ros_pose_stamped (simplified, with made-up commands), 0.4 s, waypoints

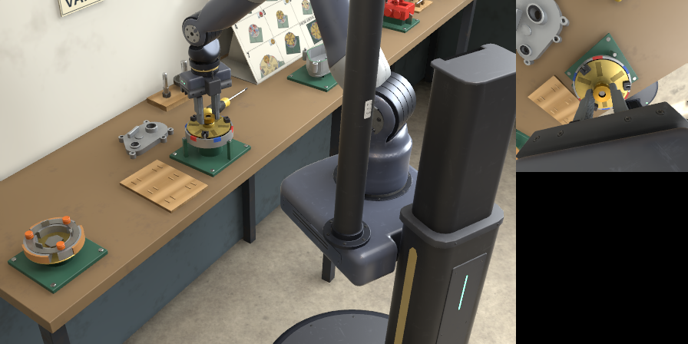R 437 202 108, 0 0 -100, 5 -100 0, 30. Base. Camera -786 745 894, 71 -39 -58, -49 -87 -1
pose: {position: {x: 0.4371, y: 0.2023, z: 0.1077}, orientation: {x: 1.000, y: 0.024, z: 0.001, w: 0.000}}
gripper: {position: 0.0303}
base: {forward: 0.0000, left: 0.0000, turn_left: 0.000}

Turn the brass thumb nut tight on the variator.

pose: {position: {x: 0.4361, y: 0.2025, z: 0.1079}, orientation: {x: 0.912, y: -0.410, z: 0.000, w: 0.000}}
gripper: {position: 0.0003}
